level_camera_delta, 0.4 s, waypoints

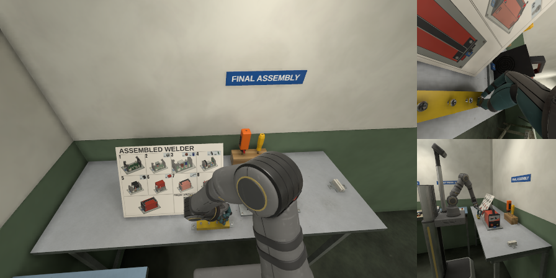R 66 681 316, 26 94 -23, 66 0 75, 0, tips 13 30 105, 13 49 105, 5 37 61. Base. Camera 715, 0 64 77, 100 0 0

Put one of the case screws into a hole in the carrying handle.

R499488500500500500499t500502500i500499499m500500501 B500500500
